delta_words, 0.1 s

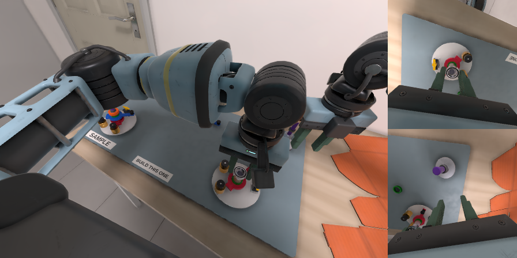R 277 309 236, 0 100 1, 99 0 -17, 39. L 109 332 177, 0 100 0, -91 0 42, 31. Base. Head 22 47. Camera 415, 0 73 68, 100 0 0

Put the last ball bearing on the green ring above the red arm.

R right 0 L down 10 close 6 B500500500 E499500
